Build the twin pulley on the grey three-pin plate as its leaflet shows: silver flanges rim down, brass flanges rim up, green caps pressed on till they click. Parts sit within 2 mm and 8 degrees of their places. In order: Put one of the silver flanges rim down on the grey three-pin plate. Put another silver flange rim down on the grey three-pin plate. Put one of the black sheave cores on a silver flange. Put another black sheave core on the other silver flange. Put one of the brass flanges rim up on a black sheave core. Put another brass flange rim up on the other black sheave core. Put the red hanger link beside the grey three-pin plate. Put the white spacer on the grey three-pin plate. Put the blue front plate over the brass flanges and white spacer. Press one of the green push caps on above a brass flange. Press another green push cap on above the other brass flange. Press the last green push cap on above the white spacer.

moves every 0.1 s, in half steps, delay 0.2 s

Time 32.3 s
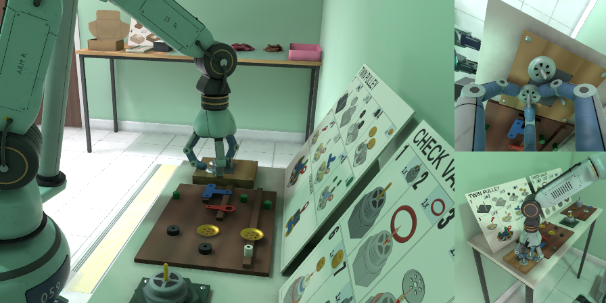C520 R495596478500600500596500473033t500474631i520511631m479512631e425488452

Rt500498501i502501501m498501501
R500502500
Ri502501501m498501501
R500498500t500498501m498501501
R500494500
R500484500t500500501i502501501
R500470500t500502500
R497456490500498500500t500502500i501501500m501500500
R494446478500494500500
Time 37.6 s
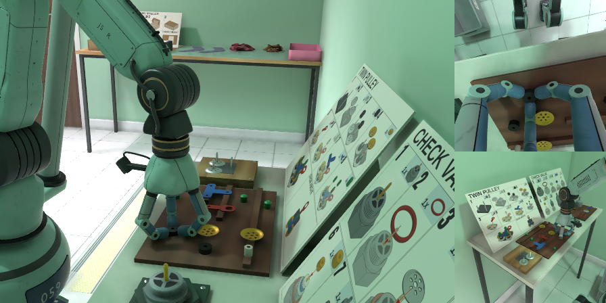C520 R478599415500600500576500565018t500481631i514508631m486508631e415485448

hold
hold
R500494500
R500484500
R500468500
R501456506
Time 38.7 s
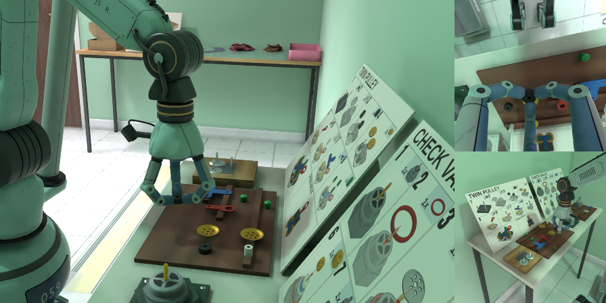C520 R480585423500600499576500565017t500482631i514508631m486508631e408484451

R527500602
R526500603
R526502603
R527502605
R528500603504500501500
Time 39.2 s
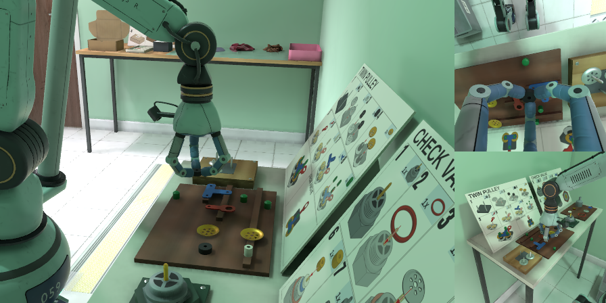C520 R487585450500600498576501565017t500482631i514508631m486508631e408484448

R527502605
R525502601
R523502597
R520502584
R515504561
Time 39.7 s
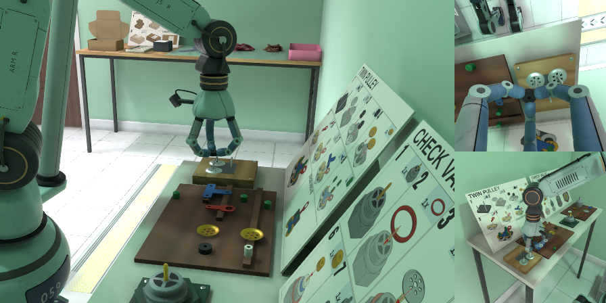C520 R495585478500600499576501565017t500482631i514508631m486508631e419486450

R511504536
R504504515
hold
R500500500
hold
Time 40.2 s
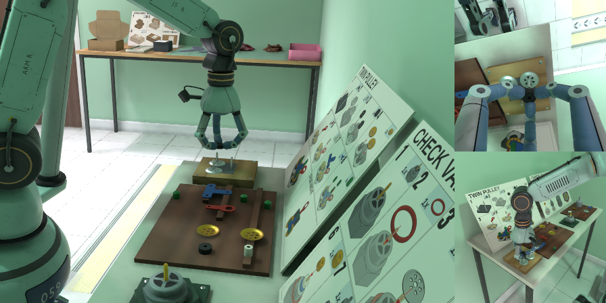C520 R497586489500600500576501565017t500482631i514508631m486508631e426488454

hold
hold
Rt500502500i497498498m503498498
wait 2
R497504500
R494506501
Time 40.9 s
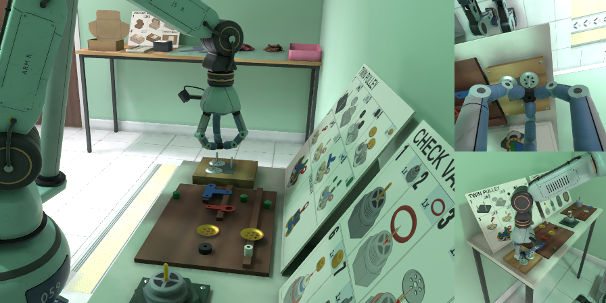C520 R497585489500600500576500565017t500482632i514508631m486508631e426488454

R496506502
R496506502
R497510500
R500510500
R500510500
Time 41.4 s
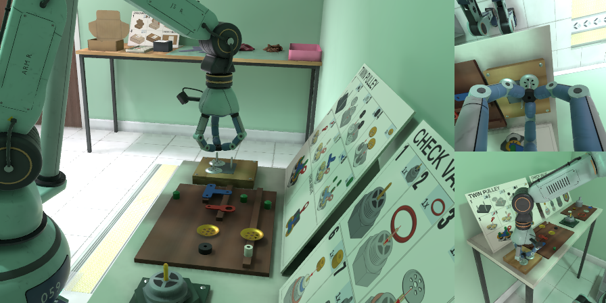C520 R496587490500600500576500565017t500482632i514508631m486508631e426488454

R500512500
R500514500
R500516500
R500516500
R500516500
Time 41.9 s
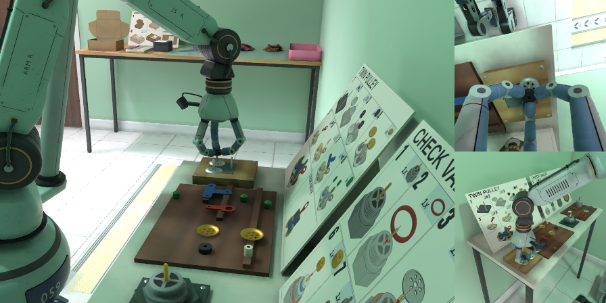C520 R496590490500600500576500565017t500482632i514508631m486508631e427489454

R500516500
R500516500
hold
hold
hold
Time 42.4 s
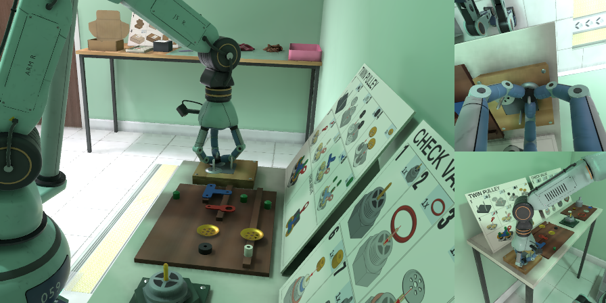C520 R496594490500600500576500565017t500482632i514508631m486508631e429489455

R500502500t500501499i498499499m501499499
Rt500500499i499500500m501500500
R500504500t500498500i502501500m498501500
Rt500496500i504502500m496502500
Rt500496501
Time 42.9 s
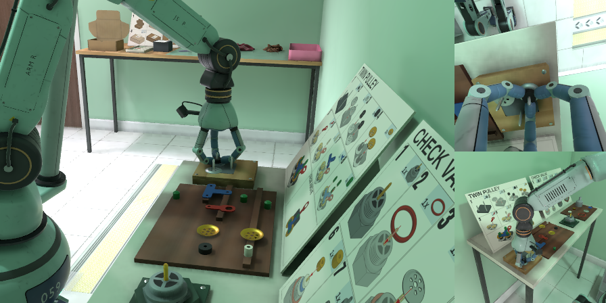C520 R496595490500600500576500565018t500482632i514508631m486508631e429490455

hold
Rt500497501
Rt500497502
R502500501
Rt500498501
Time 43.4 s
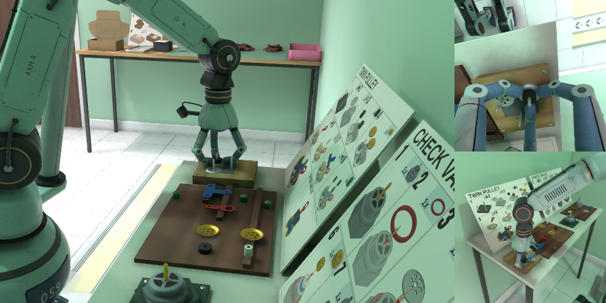C520 R496595490500600500576500565026t500478631i518510631m482510631e429490455

R500496500
R500494500t500499501
R500482500t500501500i501501500m499501500
R500464500i502501501m499501501
R499454484500498500500t500501500m498501501
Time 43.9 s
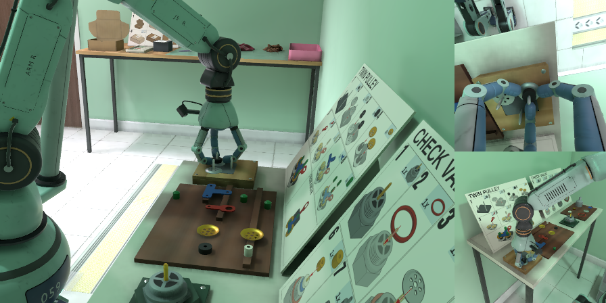C520 R496594490500600500576500565028t500476633i518510631m482510631e429489455

R498454456i501501501
R497466426500496500500
R497486403500494500500
R497498393498492499500
R496500390497492500500
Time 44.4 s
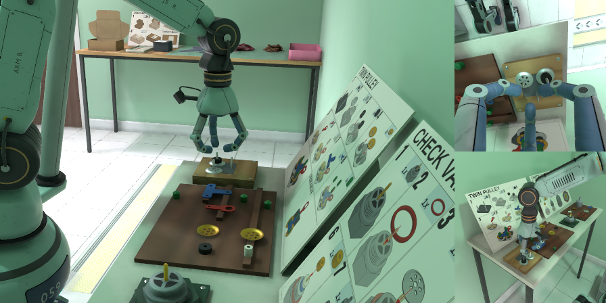C520 R496584478500600501575500567030t500477633i519511632m480511632e422487451

R496500390497494500500
R495502389497494500500
R496502388497492500500
R496500388497492500500
R496500390497494500500
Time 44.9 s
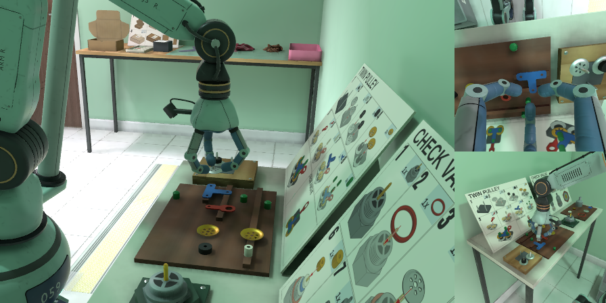C520 R495584449500600501570499572030t500477633i519511632m480511632e415485448

R496500390497494500500
R496502388497492500500
R496502388497492500500
R496510395497494500500
R499522407497494500500
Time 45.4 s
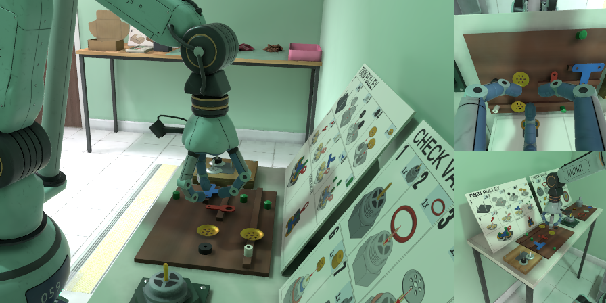C520 R493584419500600501565499576030t500477633i519511632m480511632e418486447

R500530433497494500500
R499534467
R499526492498498499500
hold
R500504500
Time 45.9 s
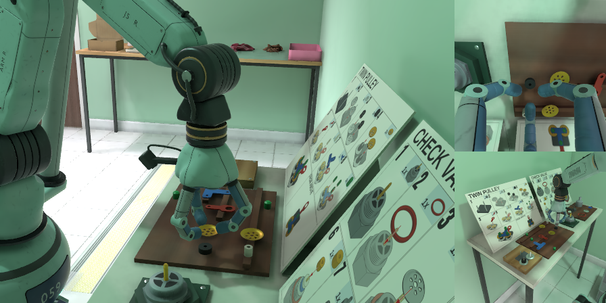C520 R493590402500600501561500579030t500477633i519511632m480511632e425489442

hold
hold
hold
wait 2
R500510500
R500522500
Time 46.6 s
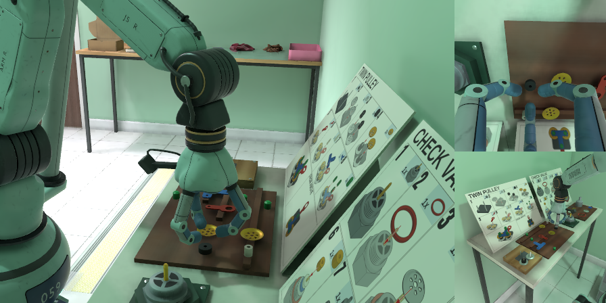C520 R493591402500600500561500579030t500477633i519511632m480511632e426489442

R500530500
R499530502
R499524502
R500516500
R500508500
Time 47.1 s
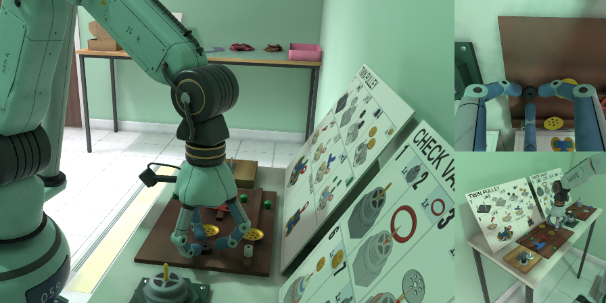C520 R493597402500600500561500579030t500477633i519511632m480511632e428490440

hold
Ri501500500
hold
Rt500505500i496498500m504498500
hold
Rt500504500
Rt500503500i496498500m504498500
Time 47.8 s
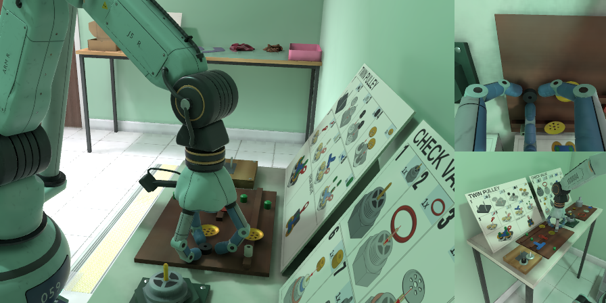C520 R493598402500600500561500579028t500478632i519511632m481511632e429491440

Rt500503500i496498500
Rt500503500i499499500m501499500
Rt500500499i498499498m502499498
Rt500501498i496497497m504497497
hold
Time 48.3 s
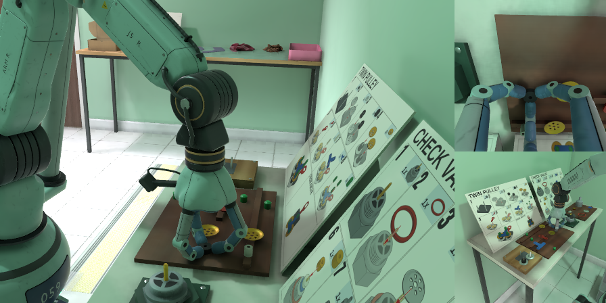C520 R493598402500600500561500579018t500483633i515509633m485509633e429490440

Rt500503499m504498498
hold
hold
R500494500
R500484500
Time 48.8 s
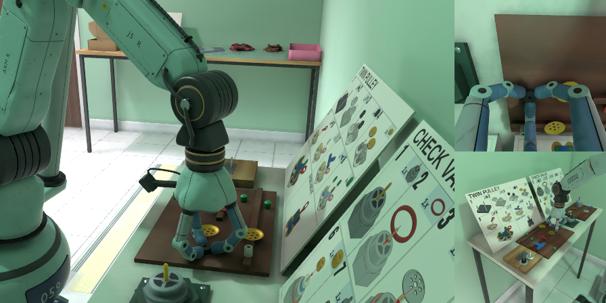C520 R493598402500600500561500579017t500483632i514508632m486508632e429491440

R500468500
R499456504
R501446526
R502448554
R503466580
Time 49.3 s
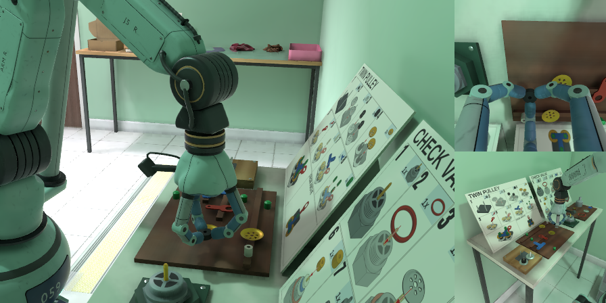C520 R493591403500600500561500579017t500483632i514508632m486508632e426489442

R503488597
R503498604
R503500604
R504500605
R504500602
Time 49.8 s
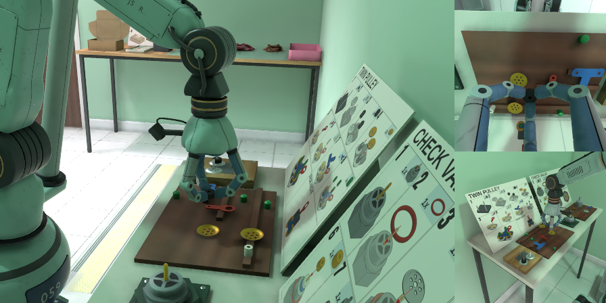C520 R493585426500600499561501579017t500483632i514508632m486508632e417486447

R504500605
R504500605
R504502605
R504502602504500501500
R503500597
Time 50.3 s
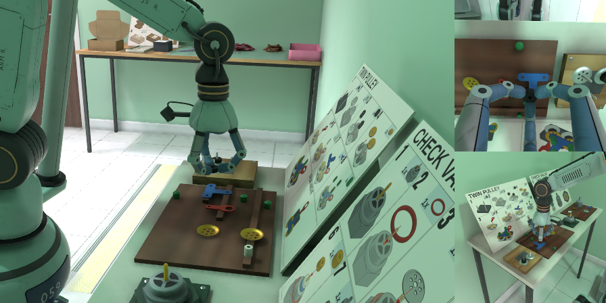C520 R495585454500600499561501579017t500483632i514508632m486508632e415485448

R504500585
R502502564
R501506536
R501504516
hold
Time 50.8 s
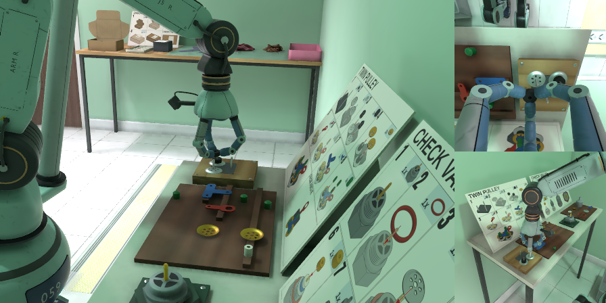C520 R495585476500600499561501579017t500483632i514508632m486508632e420486450

hold
hold
Rt500503498i496498499m503497499
hold
hold
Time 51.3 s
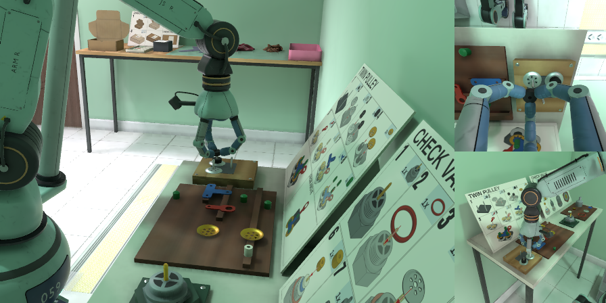C520 R495585477500600500561500579017t500483632i514508632m486508632e421487450

hold
hold
R498502503
R495506506
R495508506
R496508505
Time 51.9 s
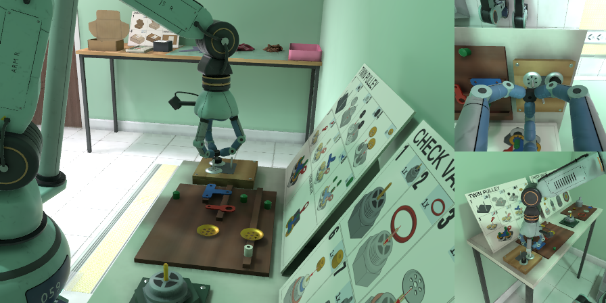C520 R495585477500600500561500579017t500483632i514508633m485508632e420487450

R498508503
R499510502
R502510501
R500510500
R500514500
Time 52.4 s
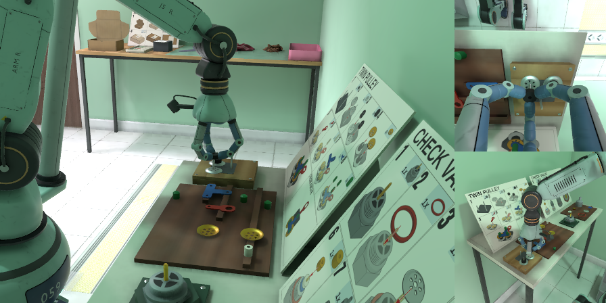C520 R494588478500600500561500579017t500483632i514508633m485508632e421487450

R500516500
R500516500i497497497m504498497
R500516500
R500518500
R500516500
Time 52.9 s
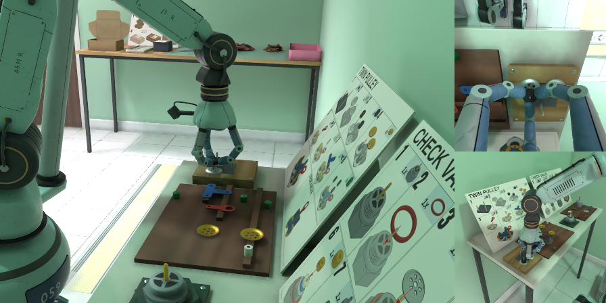C520 R494591478500600500561500579017t500483632i514508633m485508632e423487451

R500508500
hold
hold
R500502500t500501499i498499499m502499499
Rt500500501i499500500m501500500
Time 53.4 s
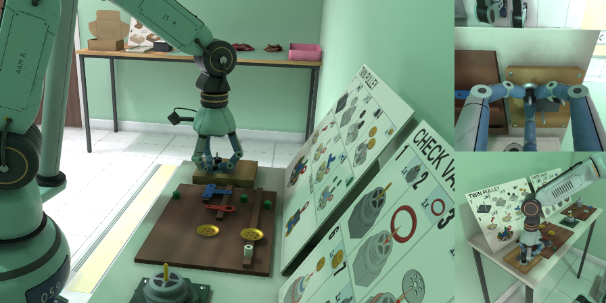C520 R494594478500600500561500579017t500483632i514508632m486508632e424488451

Rt500498500i502501500m498501500
Rt500496500i504502500m496502500
Rt500489500i510506500m491505500
Rt500487501i511506500m491506500
Rt500492500i507504500
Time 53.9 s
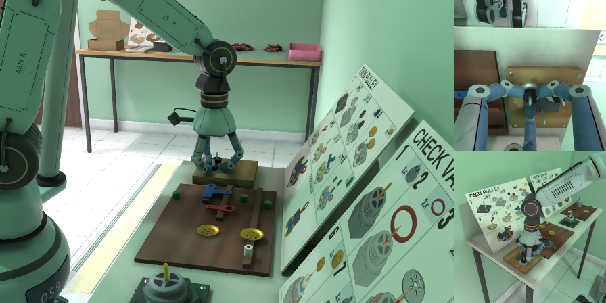C520 R494595478500600500561500579024t500480632i517509632m483509632e424488451

Rt500498500
Rt500501500
hold
R500496500
R500492500
R500482500
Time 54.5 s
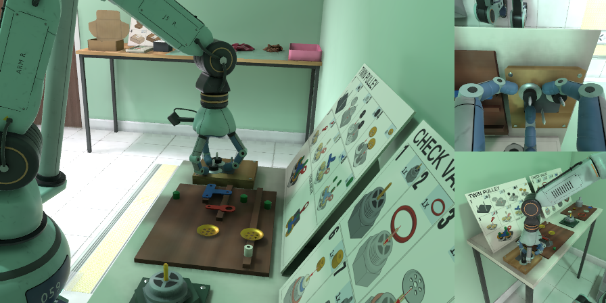C520 R494595478500600500561500579043t500470633i525514632m475515632e424488451

R500466500
R501456486
R498456459500498500500
R498468432
R499484410500496500500
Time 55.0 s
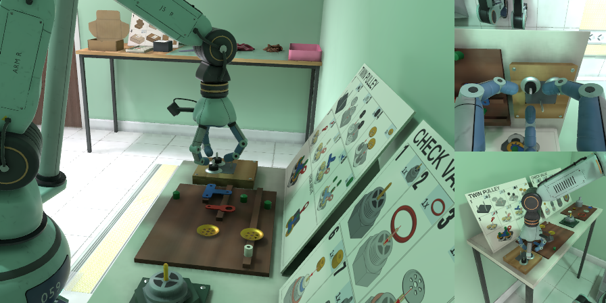C520 R494588477500600500561500579043t500471633i525514632m475515632e421487450

R499496397497494500500
R498502394497494500500
R498502392
R497500393497496500500
R497500393497494500500
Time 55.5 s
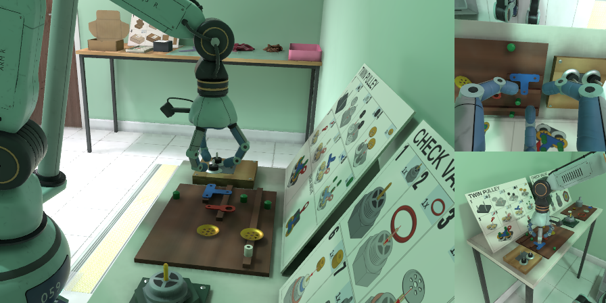C520 R494583453500600501557499582043t500471633i525514632m475515632e414485448

R498502392497494500500
R499510397497496500500
R499522414497496500500
R500530440
R500530470497498500500
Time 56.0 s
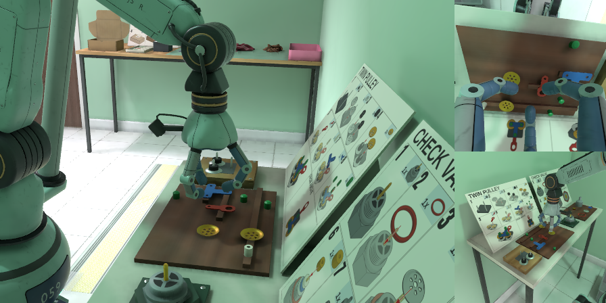C520 R493584425500600501554499584043t500471633i525514632m475515632e417486447

R499524492
R500512500
hold
hold
R500500500
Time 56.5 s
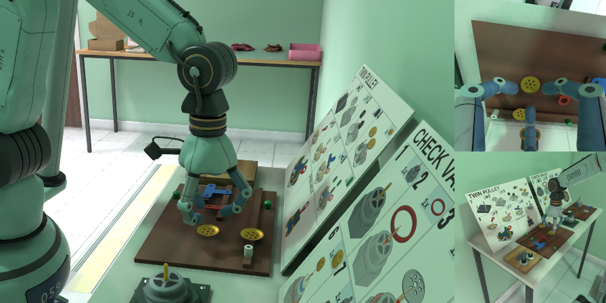C520 R493590417500600500552500585043t500471633i525514632m475515632e421487445

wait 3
R500510500
R500522500
R500530500
R500530500
R500524500
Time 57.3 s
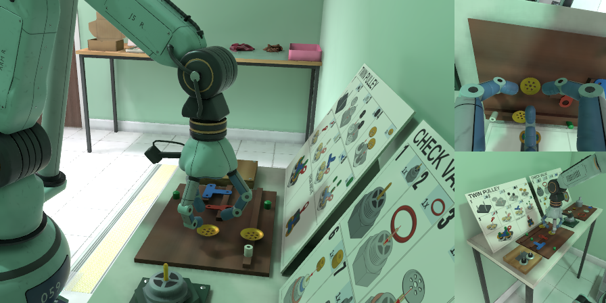C520 R493593417500600500552500585043t500471633i525514632m475515632e422488445

R500516500
hold
hold
hold
R500500500t500506500i496498500m504498500
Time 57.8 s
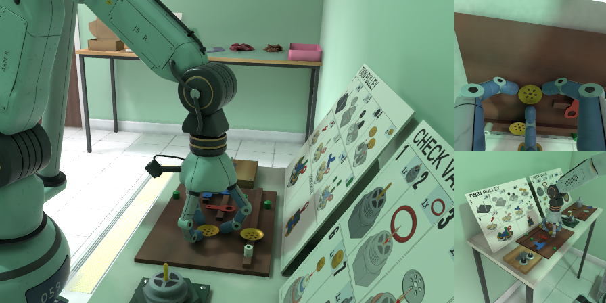C520 R493598417500600500552500585043t500471633i525514632m475515632e425489444

hold
Ri496498500m504498500
Rt500503500i496498500m504498500
Ri496498500m503498500
Rt500499500i500500501m499500500
Rt500500499i498499499m502498499
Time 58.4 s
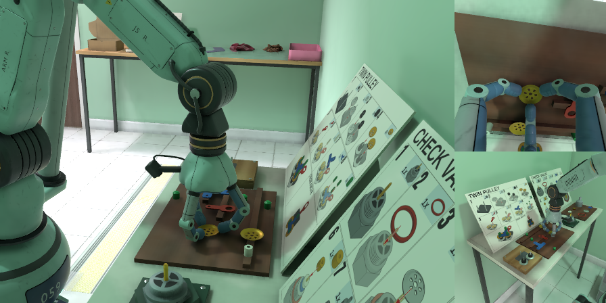C520 R493598417500600500552500585032t500477633i521512632m479513632e425489444

Rt500502498i496498497m505497497
Rt500501499i497498498m503498498
Rt500502499m504498499
hold
hold
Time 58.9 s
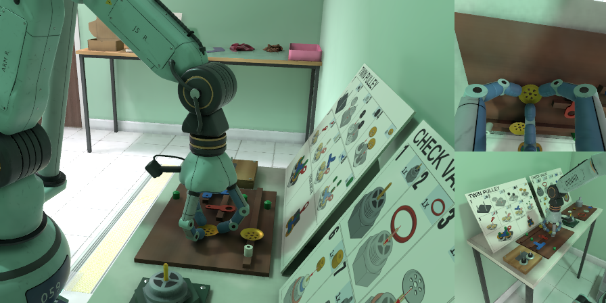C520 R493598417500600500552500585031t500476632i520512632m479512632e425489444

R500492500i496498499
R500484500m504498498
R500470500
R499456504i496498498
R501444526t500503499
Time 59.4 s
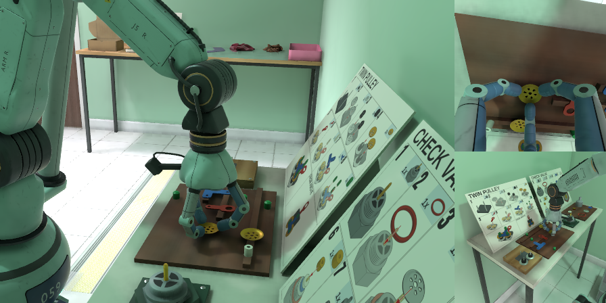C520 R493596417500600500552500585031t500476632i520511633m479511633e424488444

R505442551
R506462576m505498497
R507486595t500503498i495498497
R508498603
R507502605
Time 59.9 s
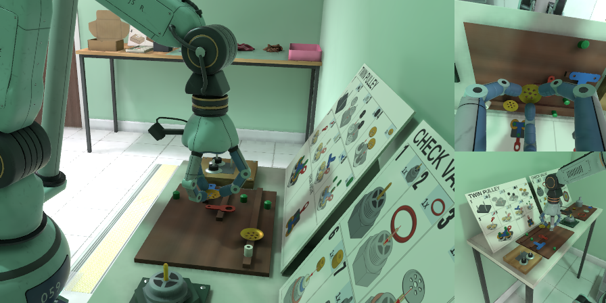C520 R494584427500600499553501585031t500476633i520511633m480511633e417486448

R507502605503500500500
R507500605
R508500603
R509502606
R509502606
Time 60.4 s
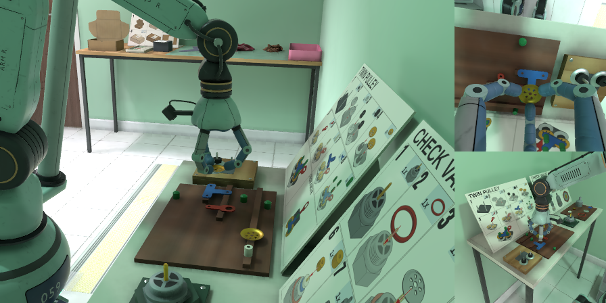C520 R496583455500600499553501585031t500476632i520511633m480511633e416486448

R507502605
R506502596
R506502586
R505502561
R504504535
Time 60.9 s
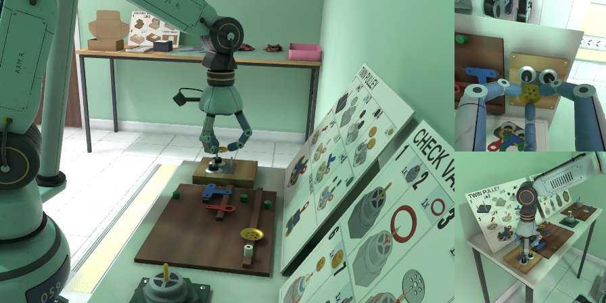C520 R498583482500600499553501585031t500476632i520511633m480511633e424488452

R501504516
hold
hold
R500500500502500501500
hold
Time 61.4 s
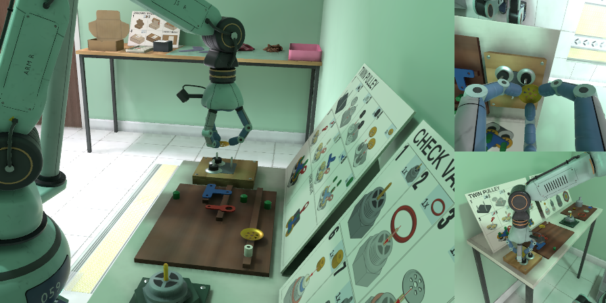C520 R499584491500600499553500585031t500476632i520511633m480511633e427489454

hold
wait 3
R496502495
R492506491
R490506490
R490506493
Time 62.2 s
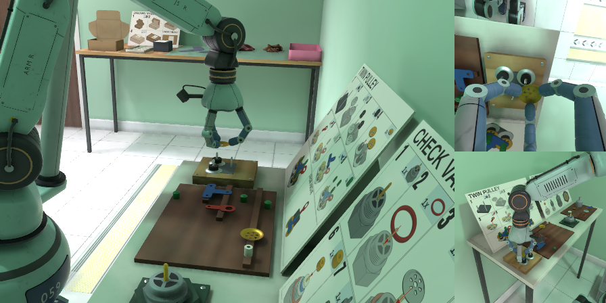C520 R498584491500600500553500585031t500476632i520511633m480511633e427489454

R494506495
R498506496
R500508497
R498510499
R499512502
